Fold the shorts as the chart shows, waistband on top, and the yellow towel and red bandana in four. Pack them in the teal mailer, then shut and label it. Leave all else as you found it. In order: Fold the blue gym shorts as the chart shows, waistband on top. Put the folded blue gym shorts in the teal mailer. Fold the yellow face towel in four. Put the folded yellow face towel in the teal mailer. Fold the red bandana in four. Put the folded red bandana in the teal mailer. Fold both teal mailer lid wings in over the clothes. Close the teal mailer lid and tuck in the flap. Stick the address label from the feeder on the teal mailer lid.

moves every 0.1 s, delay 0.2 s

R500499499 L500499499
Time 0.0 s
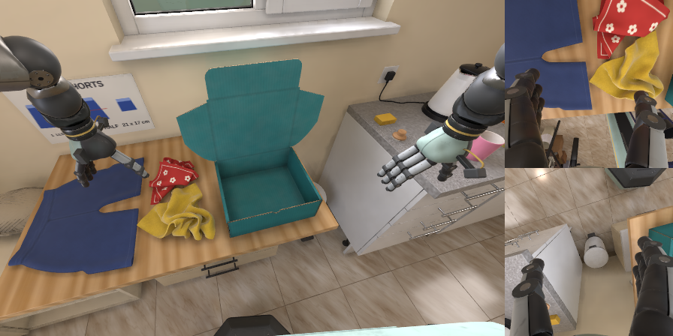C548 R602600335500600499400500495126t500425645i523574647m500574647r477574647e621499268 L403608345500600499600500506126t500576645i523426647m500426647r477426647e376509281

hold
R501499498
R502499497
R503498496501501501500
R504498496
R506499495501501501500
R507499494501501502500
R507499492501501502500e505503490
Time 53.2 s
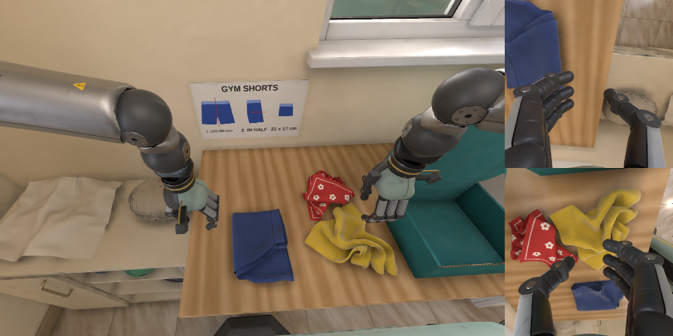C548 R573613322499600500506500400039t500471645i523528647m500528647r477528647e630526279 L461616316503600500400503494042t500531645i523471647m500471647r477471647e392516301

L465499493500500498500e468507471
L466499494500500498500e470507470
L467499494500500498500e472510469
L467499494500500498500
L472499495500500498500
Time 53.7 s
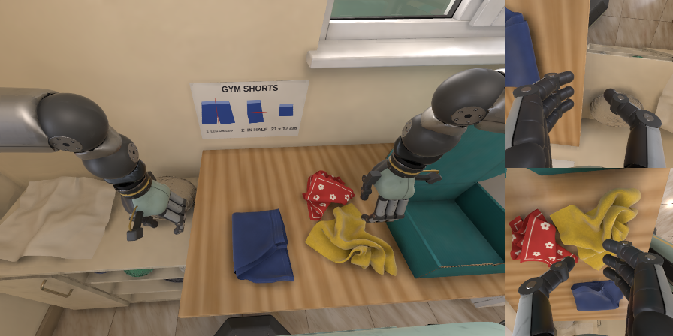C548 R573613322499600500506500400039t500471645i523528647m500528647r477528647e631526279 L442616313506600500400506494042t500531645i523471647m500471647r477471647e373520285

L484499497
hold
hold
hold
hold
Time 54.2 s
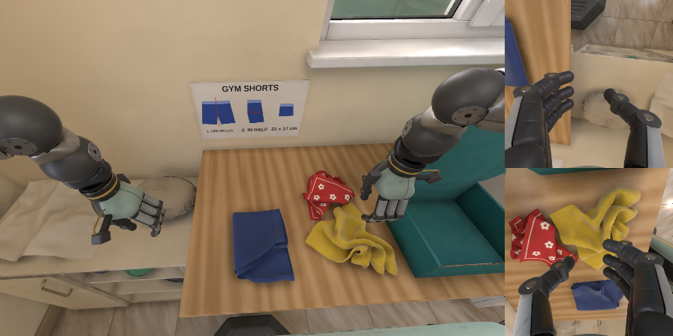C548 R574612322500600500506500400039t500471645i523528647m500528647r477528647e631526280 L431615312510600500401510494042t500531645i523471647m500471647r477471647e364525274

R487500496500507500500
R474502494500515500500
R470503494500517500500 L499500499
R470503495500517500500
R470503494500517500500
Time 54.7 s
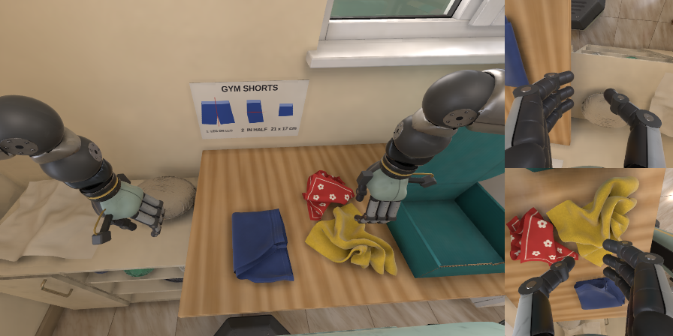C548 R568613322500600500494500400039t500471645i523528647m500528647r477528647e628524284 L431615312509600500401509494042t500531645i523471647m500471647r477471647e364525274

R470504494500517501500e479490522
R471504495500517501500
R470504495500517501500
R469505495500517501500
R470505496500517500500
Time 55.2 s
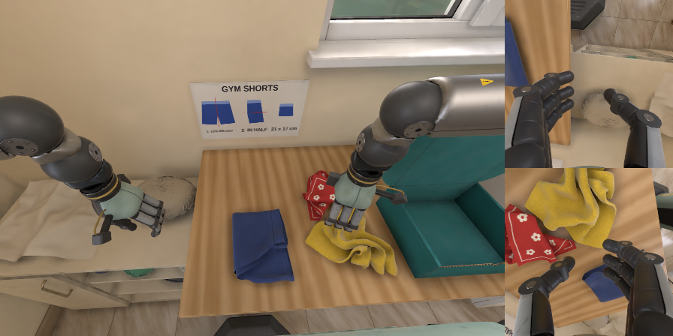C548 R552615319500600500463500407039t500471645i523528647m500528647r477528647e617520296 L431615312509600500401509494042t500531645i523471647m500471647r477471647e364525274

R470505497500517500500
R469505496500517501500
R468505496501516499500e464497522
R466506496502516497500e453496524
R463507497502516496500e448498523
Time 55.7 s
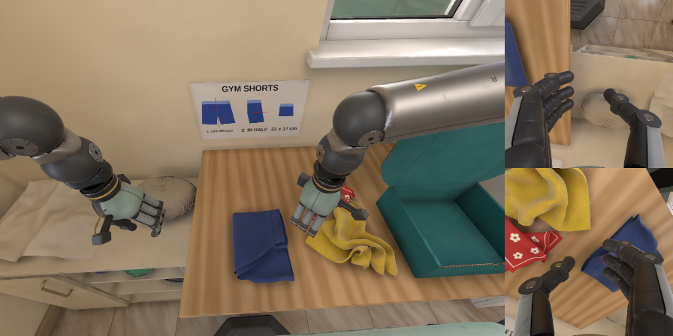C548 R535619318500600500435501424039t500471645i523528647m500528647r477528647e602519308 L431615312509600500401509494042t500531645i523471647m500471647r477471647e365525273

R461507497502516496500e446500520
R460507497502516496500e443498515
R461507497503516496500e441493509
R463508497503515496500e444497505
R465508497502516496500e449505504
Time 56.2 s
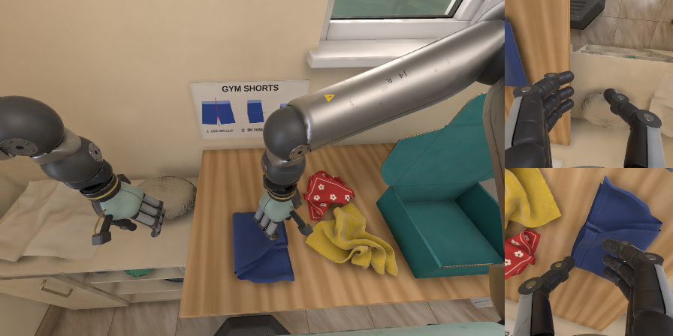C548 R514622317509600503415509447039t500471645i523528647m500528647r477528647e572517320 L431615312509600500401509494042t500531645i523471647m500471647r477471647e365525273

R468509498502516496500e454507501
R471510498503515497500e453501495
R476512498503515496500e459503495
R482512498502515496500e468510497
R486514498501509498500
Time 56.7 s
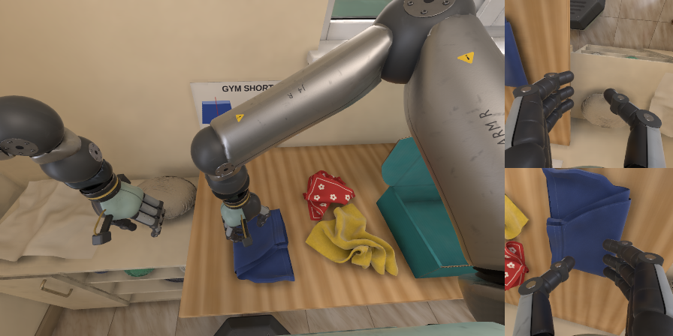C548 R495628316518598503405519476039t500471645i523528647m500528647r477528647e544517321 L431615312509600500401509494042t500531645i523471647m500471647r477471647e365525273

R490516499
R493518499
R495519499
R497512499
hold
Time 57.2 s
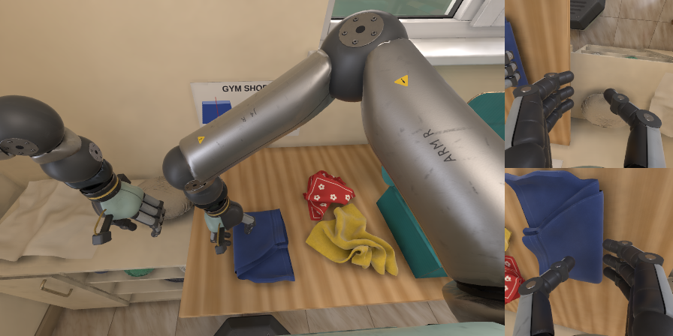C548 R487636316523597502403523490039t500471645i523528647m500528647r477528647e531524320 L431615312509600500401509494042t500531645i523471647m500471647r477471647e365525274

hold
hold
hold
R501499499
R502499499
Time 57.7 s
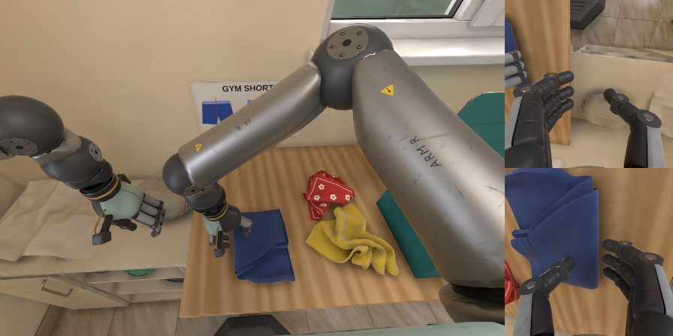C548 R486640316523597502403523489039t500471645i523528647m500528647r477528647e530526320 L431615312509600500401509494042t500531645i523471647m500471647r477471647e365525274

hold
hold
hold
R503505499500501501500
R504511499500501502500
R505513498500501503500
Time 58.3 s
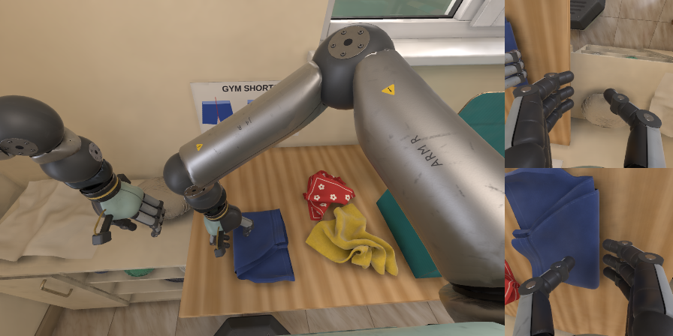C548 R487640316522597502403523489039t500471645i523528647m500528647r477528647e530526321 L431615312509600500401509494042t500531645i523471647m500471647r477471647e365525274

R504511499500501503500
R503509499
R502509499
R501507499
R501505499
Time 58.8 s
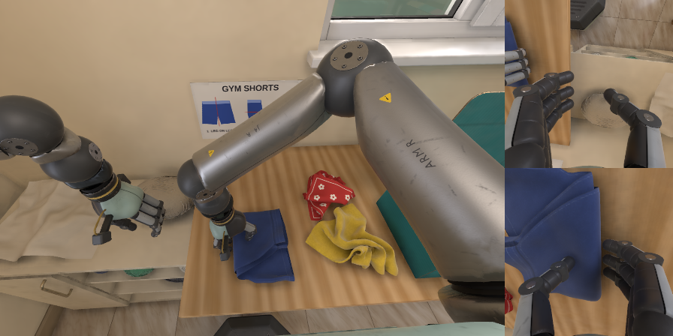C548 R488646316519598502402519491039t500471645i523528647m500528647r477528647e533530322 L431615312509600500401509494042t500531645i523471647m500471647r477471647e365525273

R501503499
Rm500501500
Rt500499499
hold
Rt500502499i500499500m500499500r500499500
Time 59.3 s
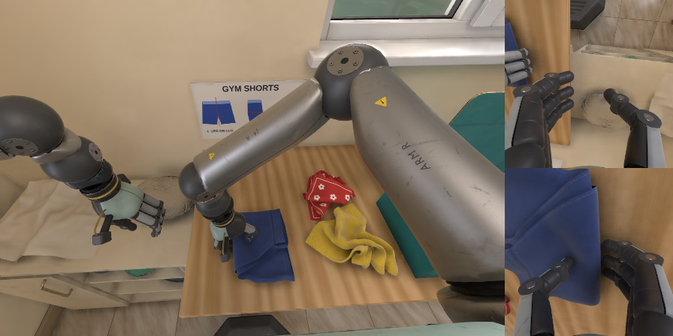C548 R488648316519598502402519491038t500471645i523527646m500527646r477527646e532532323 L431615312509600500401509494042t500531645i523471647m500471647r477471647e365525274

R503501499500500498500t500504499
R504500499t500509498i500497499m500497499r500496499
R504500499501500497500t500516495i500493498m500492498r500492498
R504500499501500496500t500518495i500491498m500491498r500491498
R503500499500500496500t500522491i500487497m500487497r500488497
R503500499500500496500t500519492i500488497m500488497r500488497
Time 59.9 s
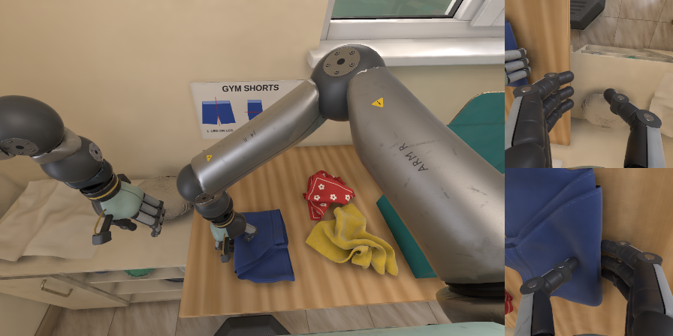C548 R489648316522598502403522491025t500480642i523523645m500522645r477522645e531532322 L431615312509600500401509494042t500531645i523471647m500471647r477471647e365525273

R504500499501500496500t500515494i500489498m500489498r500489498
R504500499501500496500i500492499m500490498r500492499
R504500499501500496500t500511496i500493499m500489497r500493499
R504500499500500495500i500493498m500488496r500493498
R503500499500500495500t500512495m500487496r500492498e487501495
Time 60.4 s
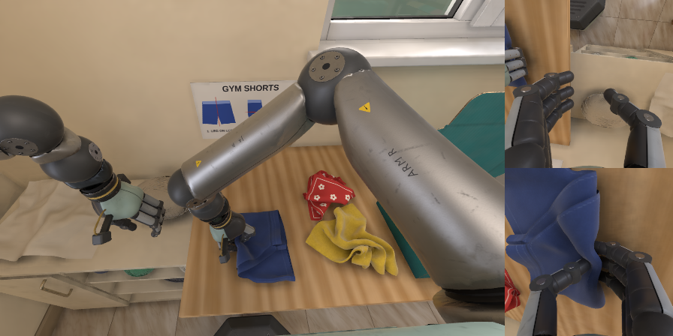C548 R491648316529596503405529491005t500494638i523511643m500516645r477512644e527533321 L431615312509600500401509494042t500531645i523471647m500471647r477471647e365525274

R503501499501500496500t500513494i500494498m500486496e488500495
R503501499501500496500i500494498
R503501499500500496500i500493498r500492497
R502501499500500496500t500514493m500485495
hold
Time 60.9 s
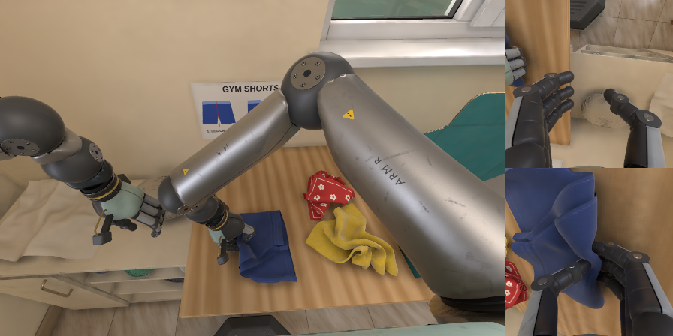C548 R492648316537593504408537491005t500494639i523509643m500516646r477510644e521533319 L431616312509600500401509494042t500531645i523471647m500471647r477471647e365525274

R502501499500500499500m500485495r500492497
Ri500493498
hold
Rt500515493m500484495
Rr500492497
Rt500515492i500493497
Rt500516492r500491497
hold
R502500499
R503496499m500483494
R504491499500500501500i500492497r500491496
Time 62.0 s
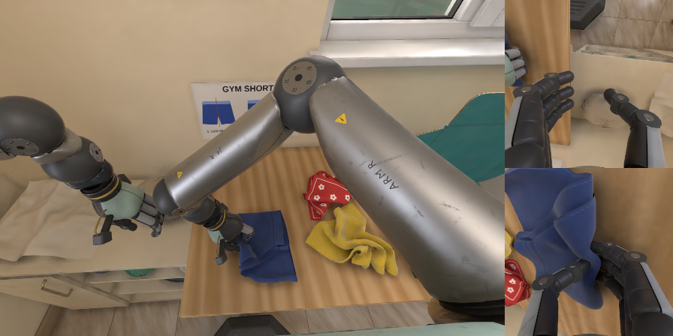C548 R492648316540592504409540492004t500494641i523508644m500516646r477509645e518534318 L431616312509600500401509494042t500531645i523471647m500471647r477471647e365525274

R505487499t500516491
R505485499500500502500m500482494
R506483499r500491496
R506482499500500501500
R507481500500499500500t500517491e507484498
